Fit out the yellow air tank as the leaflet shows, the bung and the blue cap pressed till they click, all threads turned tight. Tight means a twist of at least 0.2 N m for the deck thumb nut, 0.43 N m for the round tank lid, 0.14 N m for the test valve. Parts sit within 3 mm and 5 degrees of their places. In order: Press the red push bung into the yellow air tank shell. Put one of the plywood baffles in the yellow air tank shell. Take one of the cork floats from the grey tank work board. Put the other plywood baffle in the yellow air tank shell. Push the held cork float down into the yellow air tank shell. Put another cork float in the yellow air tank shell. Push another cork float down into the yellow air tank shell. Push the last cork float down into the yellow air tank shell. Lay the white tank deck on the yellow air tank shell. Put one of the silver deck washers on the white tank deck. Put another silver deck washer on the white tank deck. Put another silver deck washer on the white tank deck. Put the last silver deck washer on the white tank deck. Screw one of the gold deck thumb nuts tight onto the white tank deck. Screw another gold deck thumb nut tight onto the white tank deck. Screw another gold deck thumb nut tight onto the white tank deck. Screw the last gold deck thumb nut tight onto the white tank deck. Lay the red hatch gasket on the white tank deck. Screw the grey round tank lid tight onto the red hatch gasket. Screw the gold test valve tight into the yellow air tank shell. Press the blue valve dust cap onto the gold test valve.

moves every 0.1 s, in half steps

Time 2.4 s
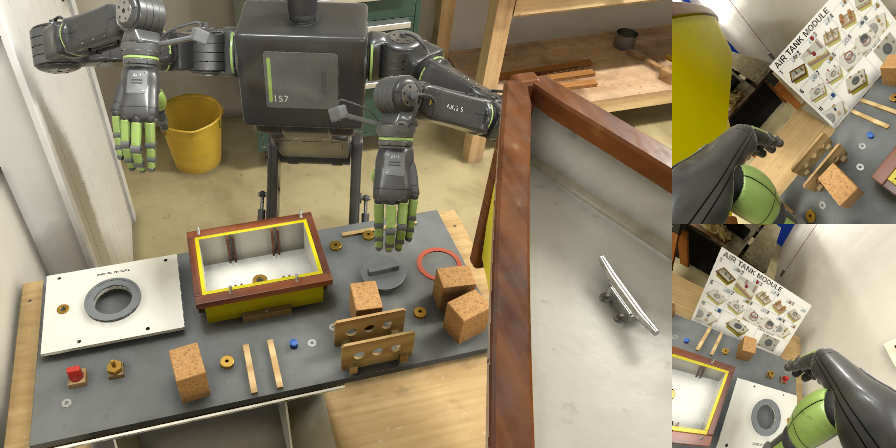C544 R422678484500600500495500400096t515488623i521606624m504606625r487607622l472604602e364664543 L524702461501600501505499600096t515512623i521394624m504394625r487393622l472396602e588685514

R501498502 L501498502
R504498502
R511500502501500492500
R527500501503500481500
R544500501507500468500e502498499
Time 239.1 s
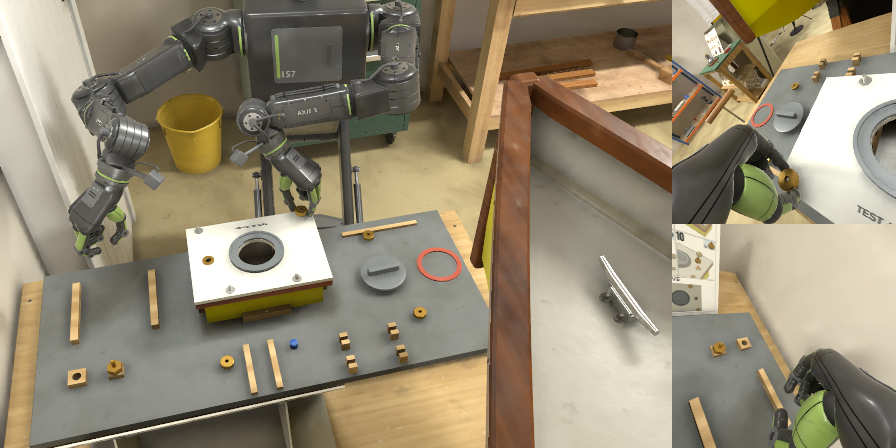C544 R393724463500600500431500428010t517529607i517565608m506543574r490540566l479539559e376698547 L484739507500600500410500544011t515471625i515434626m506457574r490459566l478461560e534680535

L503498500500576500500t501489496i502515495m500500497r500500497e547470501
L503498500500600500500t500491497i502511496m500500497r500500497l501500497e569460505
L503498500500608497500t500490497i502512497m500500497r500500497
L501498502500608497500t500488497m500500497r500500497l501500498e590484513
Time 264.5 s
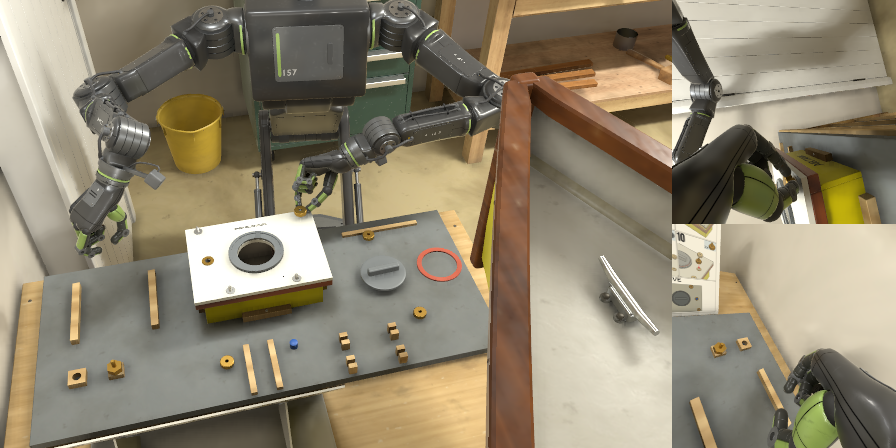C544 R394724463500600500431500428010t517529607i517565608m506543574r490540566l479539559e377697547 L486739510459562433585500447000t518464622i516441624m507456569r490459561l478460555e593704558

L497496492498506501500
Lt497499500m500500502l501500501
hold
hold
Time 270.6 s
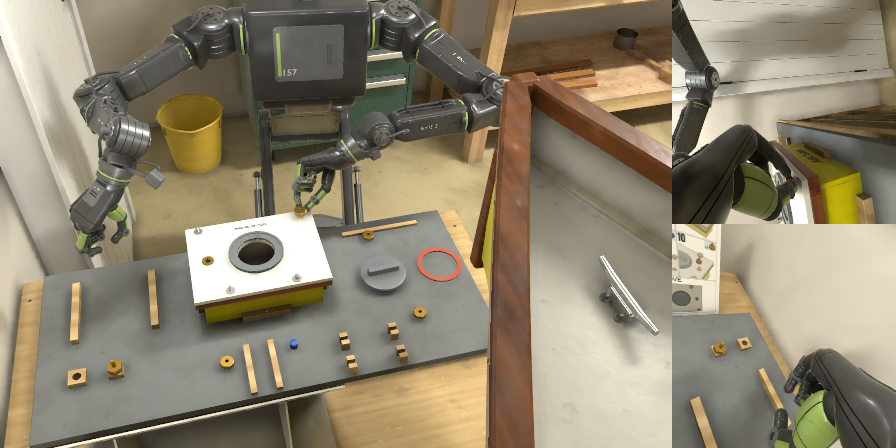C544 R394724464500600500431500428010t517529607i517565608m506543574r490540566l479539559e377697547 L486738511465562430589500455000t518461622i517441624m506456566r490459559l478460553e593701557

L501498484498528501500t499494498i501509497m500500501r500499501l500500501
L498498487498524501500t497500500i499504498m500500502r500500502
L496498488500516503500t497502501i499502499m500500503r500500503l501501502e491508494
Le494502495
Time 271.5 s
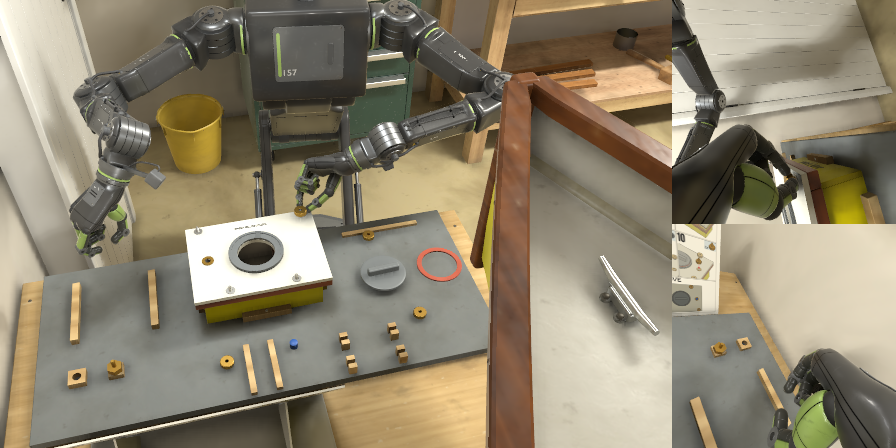C544 R394724464500600500431500428010t517529607i517565608m506543574r490540566l479539559e377697547 L487738510453562437580500440000t519461622i516439624m506456570r490459563l479460557e593700557

hold
Li500503499
hold
L500498503500500500500
hold
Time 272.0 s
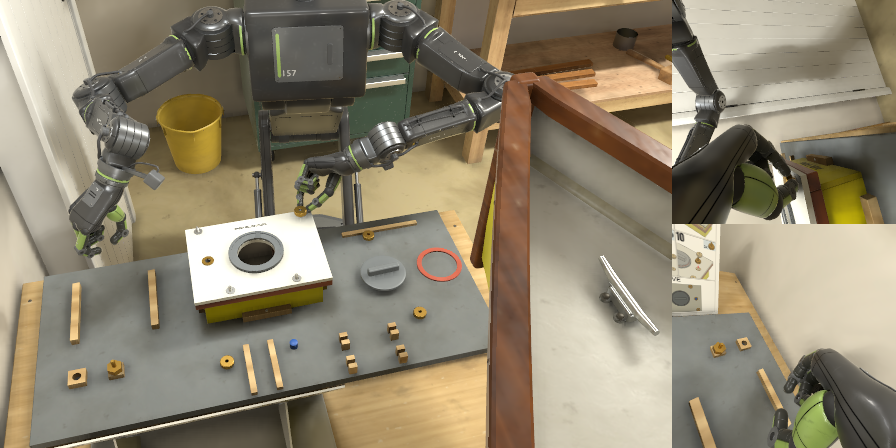C544 R394724463500600500431500428010t517529607i517565608m506543574r490540566l479539559e376697547 L487738511453563438580500440000t518462622i516441624m506456570r490459563l479460557e594700557

Lt498500500i500502500
hold
L501498502
hold
Lt498499500i500502500
Lt499499500
hold
Lt499500500m500500501r500500501
Lt499506501i500496500m500500502l500500501
Lt498513502i499490501m500500502r500500502l500500502
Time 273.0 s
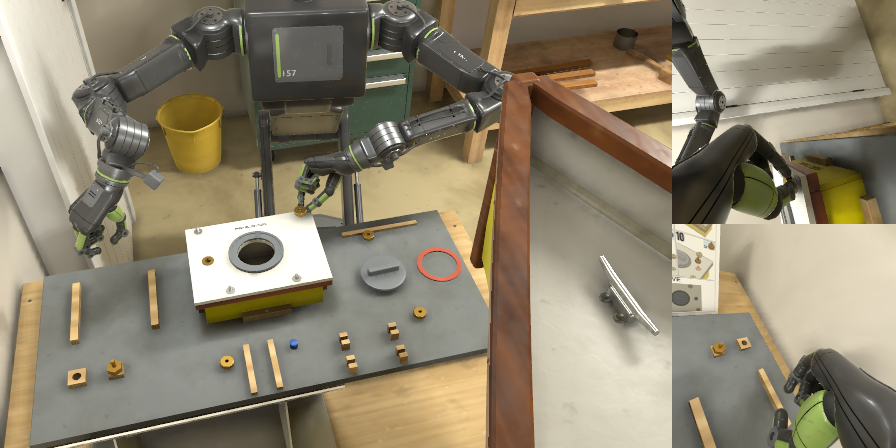C544 R394724463500600500431500428010t517529607i517565608m506543574r490540566l479539559e376697547 L487739511453563438580500440000t516463623i516441624m506456572r490459563l478460557e594700558

Lt499515501i499488501m500500502
Li499491501m500500502r500500502
Lt500505500r500501501l500501501
Lr500501501
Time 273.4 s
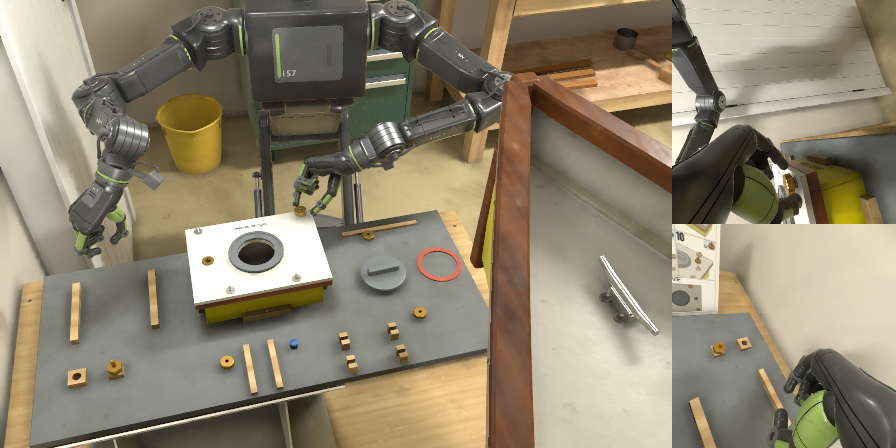C544 R394724463500600500431500428010t517529607i517565608m506543574r490540566l479539559e376697547 L487739511453563438580500440020t515478624i515429626m506456574r490460566l478461559e594700557

hold
L499498498500498500500l501500500
L494496492498492501500
L492496491496486501500
L493498497497482500500
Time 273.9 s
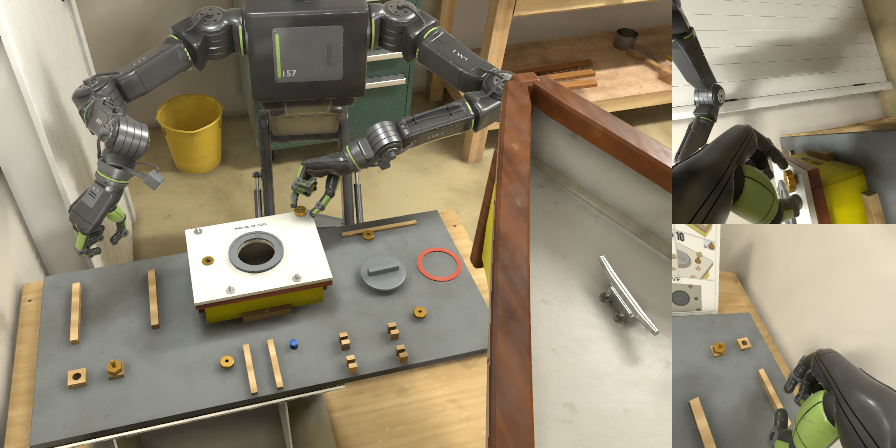C544 R394724463500600500431500428010t517529607i517565608m506543574r490540566l479539559e376697547 L486738509457562434584500445020t515478624i515429626m506456574r490460566l479461559e593698556

L498498504500478500500
L497498507501472502500e498518501
L496498508501470502500
L496498505498468501500
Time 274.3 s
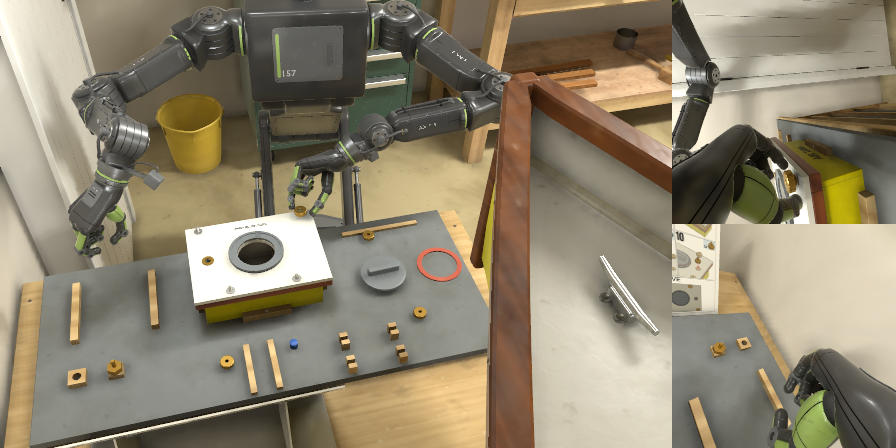C544 R394724463500600500431500428010t517529607i517565608m506543574r490540566l479539559e376697547 L485739509470562428593500462020t515478624i515429626m506456574r490460566l479461559e592700556

L497496502498468501500
L498496501498476501500
hold
hold
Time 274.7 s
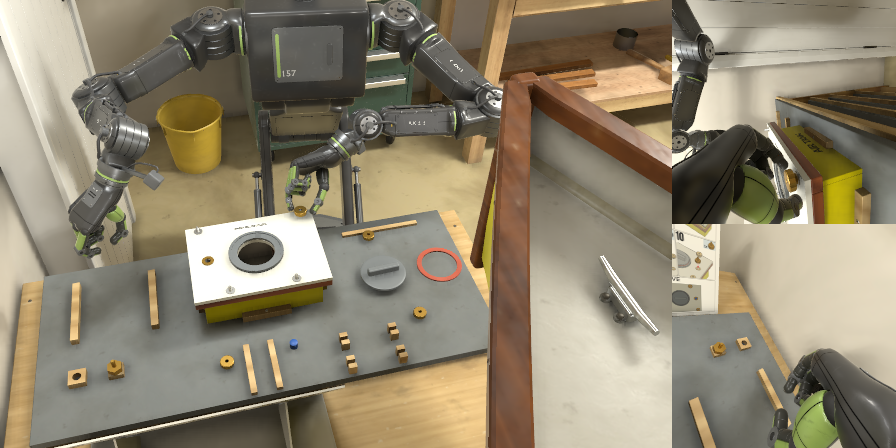C544 R393724463500600500431500428010t517529607i517565608m506543574r490540566l479539559e376697547 L485738509483561423598500478020t515478624i515429626m506456574r490460566l479461559e590709556

L504498502500500500500
hold
L501498502
hold
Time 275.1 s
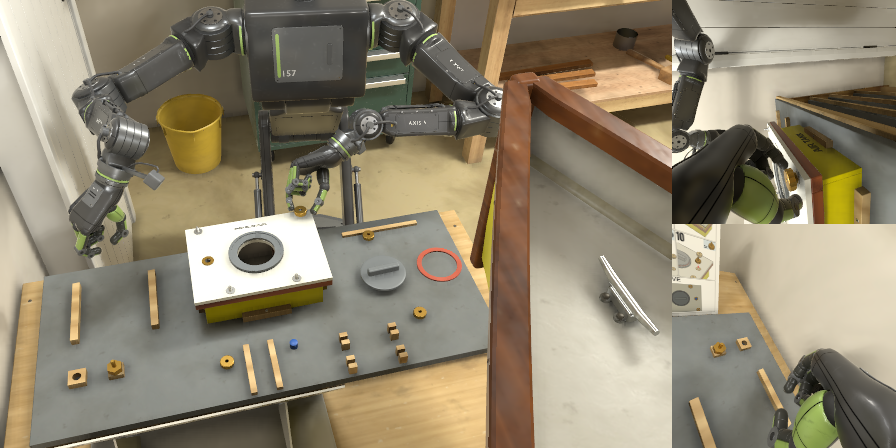C544 R394724463500600500431500428010t517529607i517565608m506543574r490540566l479539559e376697547 L485738509483562423598500478020t515478624i515429626m506456574r490460566l479461559e590708556

L500500500
L498500497
L496500498t500495500i500506500
hold
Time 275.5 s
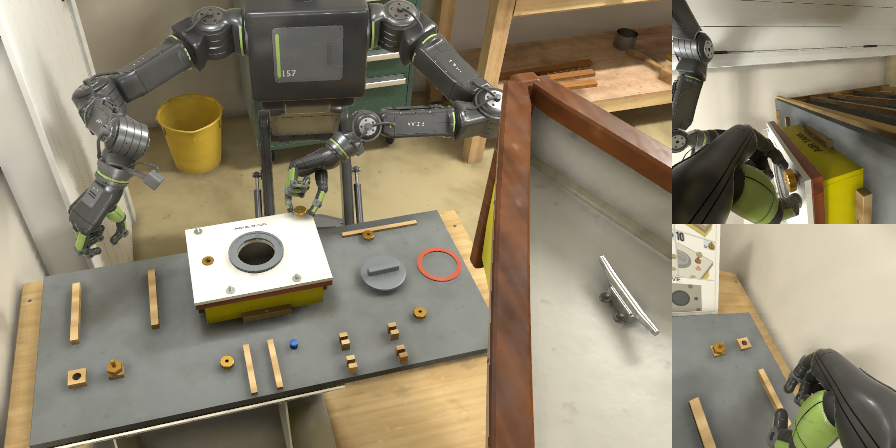C544 R394724463500600500431500428010t517529607i517565608m506543574r490540566l479539559e376697547 L485739508483562423598500478016t515475624i515432626m506456574r490460566l479461559e589709555

Li500506500
Lt500496500i501506500
Lt500496500i500502499
Lt500496500i500501499
Lt501483495i503520493m500500499r500500499l500500499
Lt504466485i507537482m500500497r500500497l500500498
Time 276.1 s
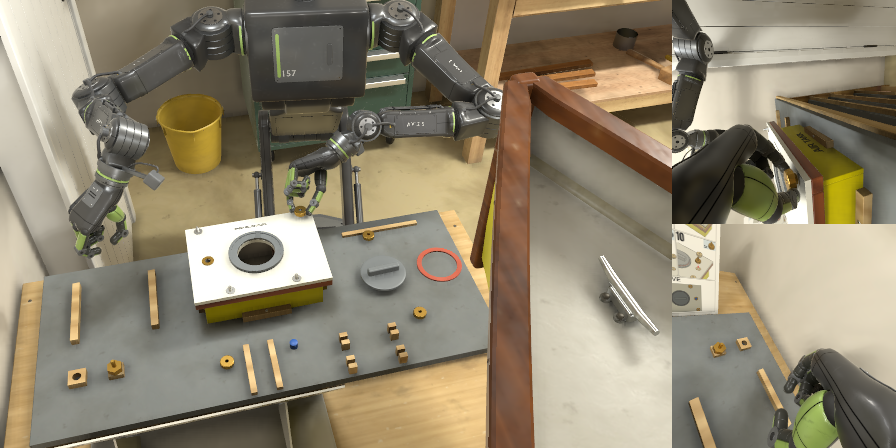C544 R394724463500600500431500428010t517529607i517565608m506543574r490540566l479539559e376697547 L484739508483562423598500478009t515470624i515436625m506456574r490460565l479461559e589709555

Lt507455474i511548470l500500497
Lm500500497r500500497
L504498502500504500500m500500497r500500497l501499497
L502498503500512500500t506457475m500500497r500500497
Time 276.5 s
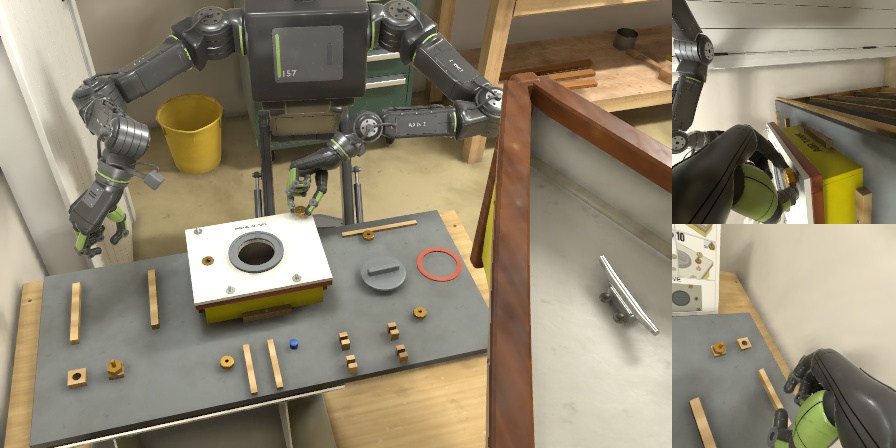C544 R394724463500600500431500428010t517529607i517565608m506543574r490540566l479539559e376697547 L485739508482562423597500477007t515468624i515436625m506456570r490460562l479461556e589708555

L502498503500522500500m500500497r500500497l501499498
L502500503500528500500i511549469m500500497r500500497l500500498
L503500500500530500500
L504500499500530500500t505460477m500500497r499499498l500500498e503446493
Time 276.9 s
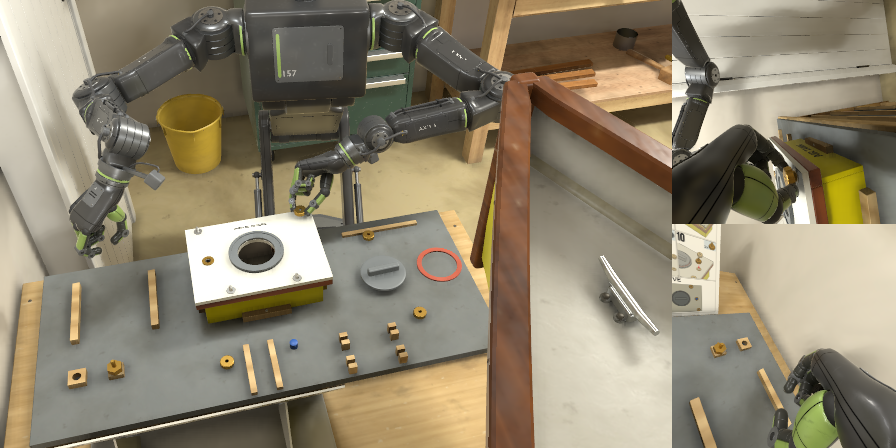C544 R394724463500600500431500428010t517529607i517565608m506543574r490540566l479539559e376697547 L485739508466561429590500456006t517465623i515433626m507456566r491460558l479460553e592698555

L503500498500530500500e500480497
L502500499500528500500t503463479i512552467m500500497l500499499
L498498501500524500500t502464480m500499498r500499499
hold
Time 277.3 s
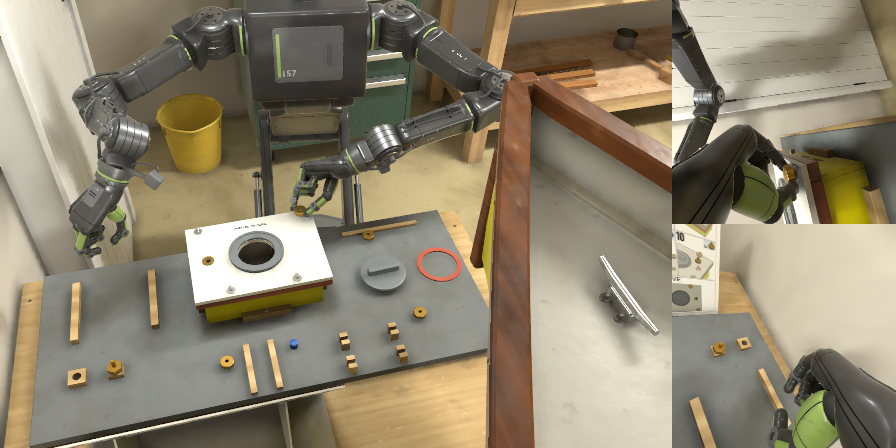C544 R394724463500600500431500428010t517529607i517565608m506543574r490540566l479539559e376697547 L485738507454561436581500442005t518463622i514432626m507455563r490459557l479459551e592697555

hold
Lt501466481i512554466r500498499l500499499
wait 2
L500500503500510500500
L501500502500518500500
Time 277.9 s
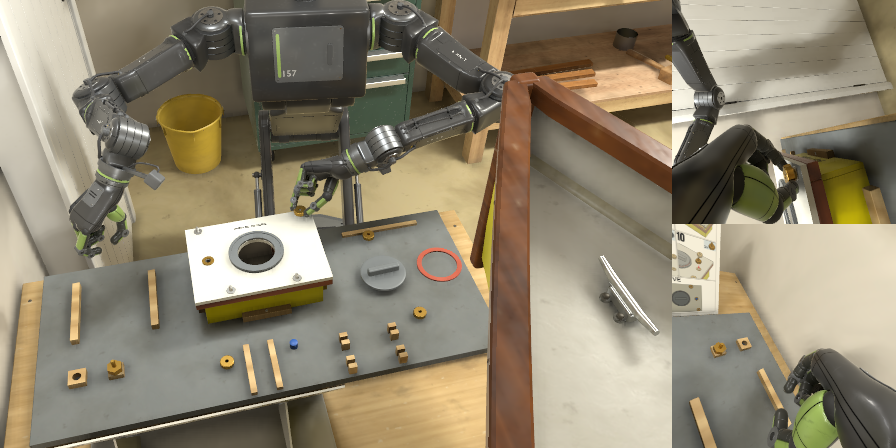C544 R394724463500600500431500428010t517529607i517565608m506543574r490540566l479539559e376697547 L485739507452561437580500440005t518463622i514432626m507455563r490457556l478458551e592699555

L501500502500522500500t500466481i512554465
L501500502500524500500
L500500503502522499500t499467482
L500500503502520499500
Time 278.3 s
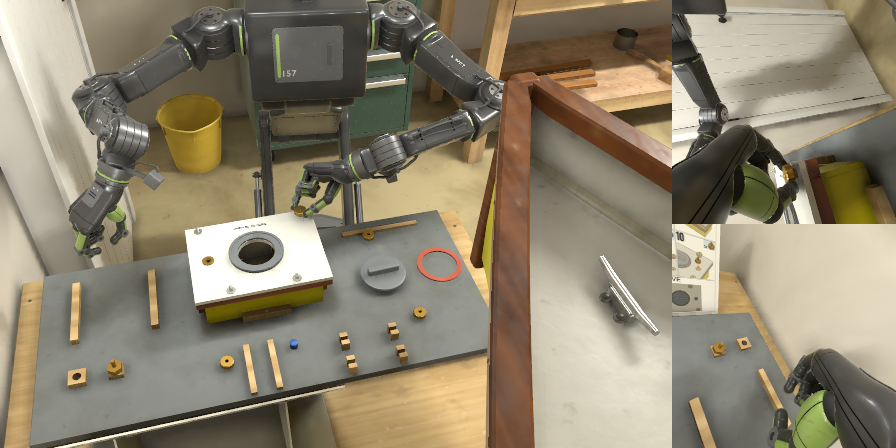C544 R394724463500600500431500428010t517529607i517565608m506543574r490540566l479539559e376697547 L486739507444561445570500428005t518463621i514431626m507455563r490457556l478458551e590704555

L500498503500514500500
hold
hold
Lt498474488i509545477
Lt499491497i503517496
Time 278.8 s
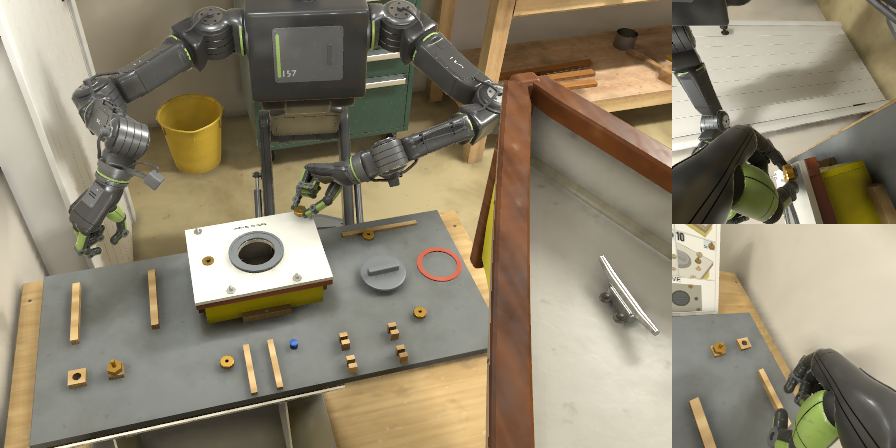C544 R394724463500600500431500428010t517529607i517565608m506543574r490540566l479539559e376697547 L485738507441561448566500425005t518463621i514431626m507455563r490457556l478458551e589705554

Lt500501500i500499500
Lt500502500i500496500
Lt500503500i500494500
Lt498511501i501493499m500501505r500502504l500502504
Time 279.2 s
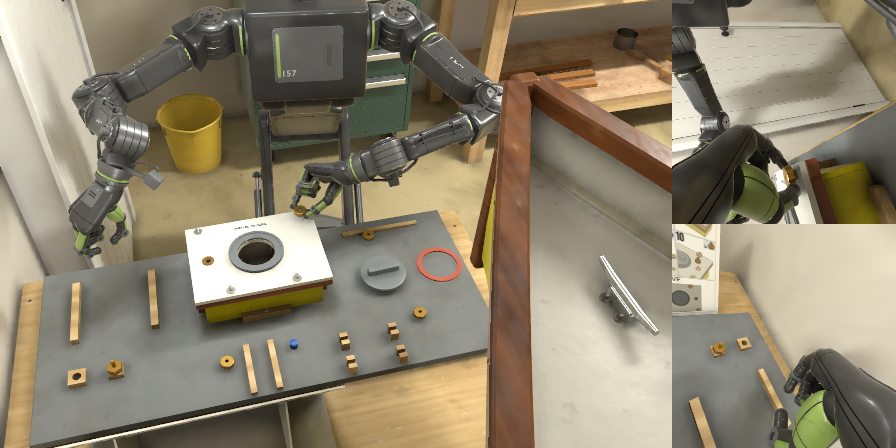C544 R394724463500600500431500428010t517529607i517565608m506543574r490540566l479539559e376697547 L485739507440561448565500424011t519467622i514428626m507455563r490457556l478458551e589705554

Lt496514502i500498500m500501506r500501504l500501503
Lt497510502i500501500m500500506r500502506l501502505
Lt498504501i500503500m500500506r500500504
L501488502505500497500m500501505r500500503l500500502
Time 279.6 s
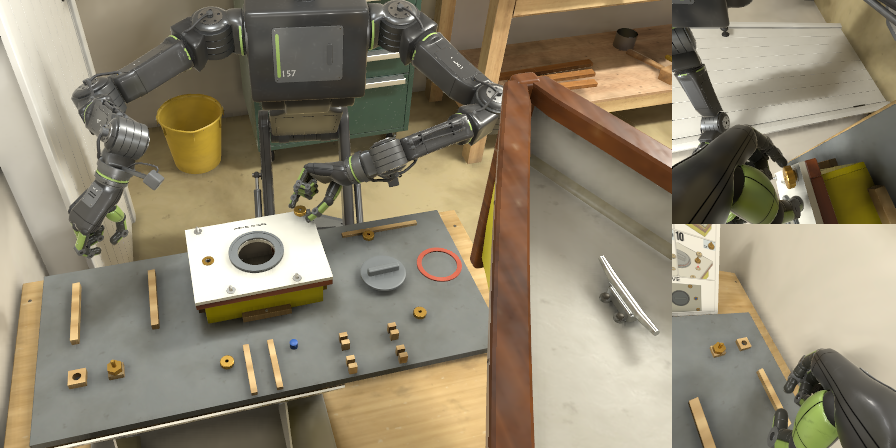C544 R393724463500600500431500428010t517529607i517565608m506543574r490540566l479539559e376697547 L485739507440561448565500424024t515480624i515426626m507456570r490459562l479461556e589705554

L501478502509500492500r500500502l500500502
L500470500517498479500t500499500r500500502e478444472
L497466500526498467500r500500502l500500502
L496462498531500464500
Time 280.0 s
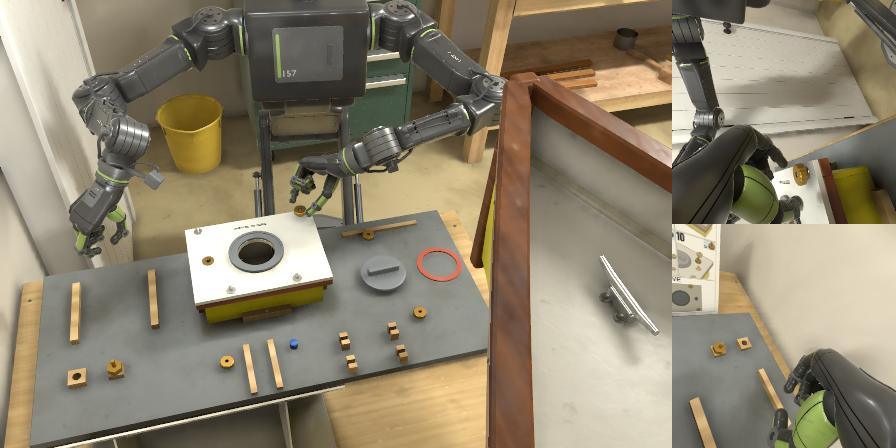C544 R394724463500600500431500428010t517529607i517565608m506543574r490540566l479539559e376697547 L485734507450575457566500424023t515479624i515427625m507457573r490459565l478461558e584695549

L496466498531500464500r500501501l500500501
L497474500524500471500r500501501
L498480501518500480500m500500501
L502488503509500489500l501500501
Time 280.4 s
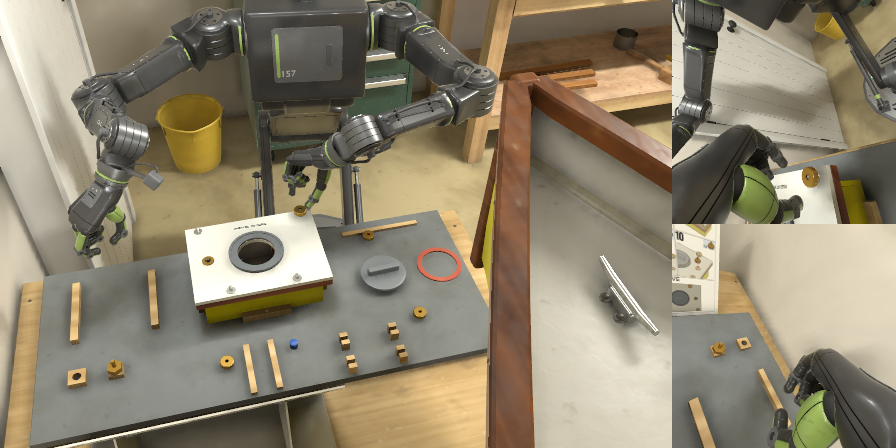C544 R393724463500600500431500428010t517529607i517565608m506543574r490540566l479539559e376697547 L485729507468591473565501424022t515479624i515427625m507457574r490460566l478461559e573685542

hold
hold
L501498502
hold
Rt501497504i499504506
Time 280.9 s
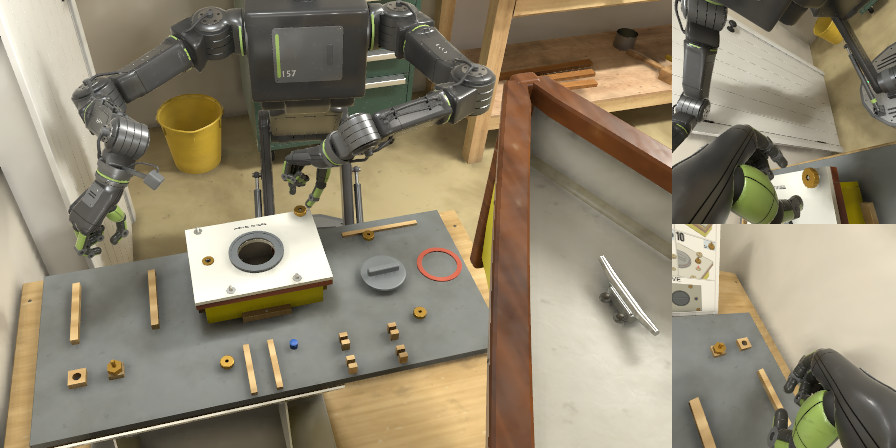C544 R394724463500600500431500428010t517529607i517565609m506543574r490540566l479539559e376697547 L485728507470592474565500424022t515479624i515427625m507457574r490460566l479461560e572685542

Rt500486514i497516515
Rt499472517i497531515
Rt500466511i499533507
Rt499474502
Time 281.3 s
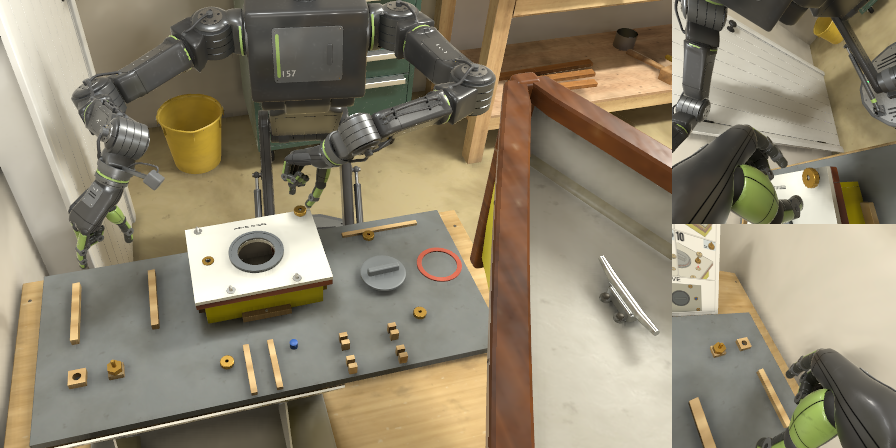C544 R394724463500600500431500428061t517496625i514601625m506543574r490540566l479539559e376697547 L485728507470592474565500424022t515479624i515427625m507457574r490460566l479461560e572685542

Rt498487498i501509498
Rt498495499
Ri500501500
hold
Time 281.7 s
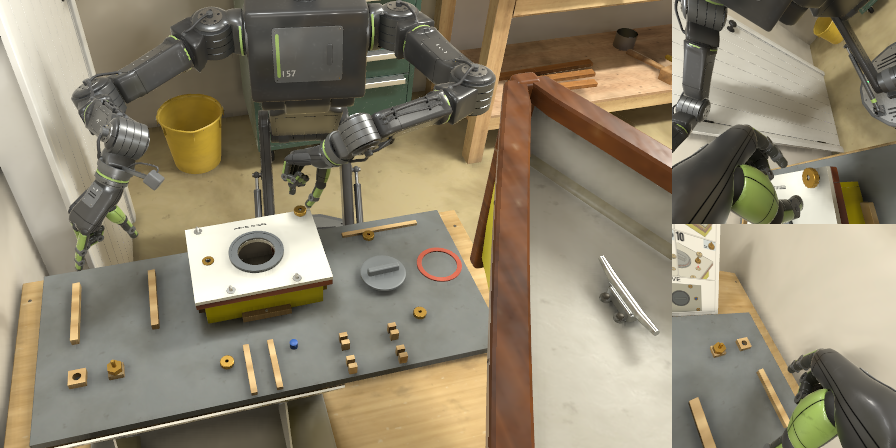C544 R394724463500600500431500428072t515488623i515606623m506543574r490540566l479539559e376697547 L485728507470592474565500424022t515479624i515427625m507457574r490460566l479461560e572685542

hold
R525496512500492500500t500512501i500488502 L523496501502492499500
R551496521500482500500t500516502 L544496501503482498500e538488520
R578496528500466500500t499514501i500487501 L566494500505468497500
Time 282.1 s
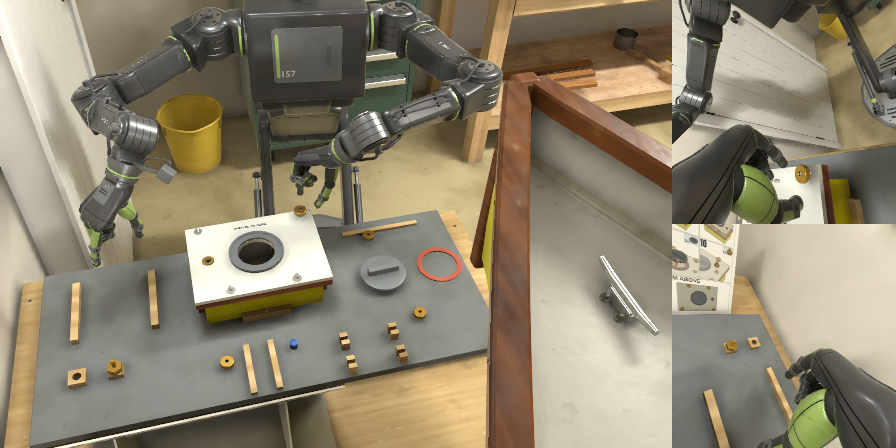C544 R400724466500600500438500421053t515501625i515594626m506543574r490540566l479539559e376698547 L491728507474593473572500430022t515479624i515427625m507457574r490460566l479461560e577684544

R596498536500452500500t499512500i500489500 L578492500508456494500
R605498539500444500500t500510500i500489500 L588492497510446493500
R609498541500440500500t500511500i500490500e502502499 L593492496513442494500e569478554
R611498540500440500500t500510500i500489500 L593492496514442495500e560476555
